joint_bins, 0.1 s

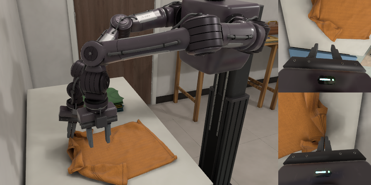R joints 86 1 -123 45 -53 9 60, 663 -70 54, 24 0 -97, 96 -14 24, 2. L joints 102 22 -117 63 -75 20 42, 609 192 187, 0 0 -100, -100 -1 0, 44. Torso joints 761. Base. Camera 774 839 685, -38 -81 -44, -91 42 1

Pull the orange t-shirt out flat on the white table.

123 124 126 117 130 132 124 2 128 128 128 128 128 128 128 102 128 128 128 128
